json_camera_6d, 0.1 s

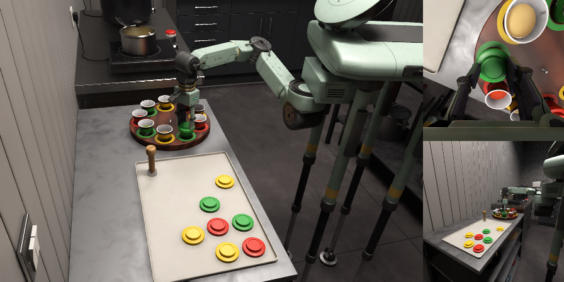R -98 -73 1434, -5 82 57, -74 -42 53, 45. Base. Camera 1657, 5 -82 -57
{"arm": {"position": [-0.098, -0.073, 1.434], "rotation": [-0.674, 0.393, -0.626, -0.737, -0.415, 0.533], "gripper": 0.045}, "base": [0.000, 0.000, 0.000]}

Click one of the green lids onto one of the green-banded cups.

{"arm": {"position": [-0.099, -0.067, 1.438], "rotation": [-0.674, 0.394, -0.625, -0.737, -0.413, 0.535], "gripper": 0.039}, "base": [0.000, 0.000, 0.000]}
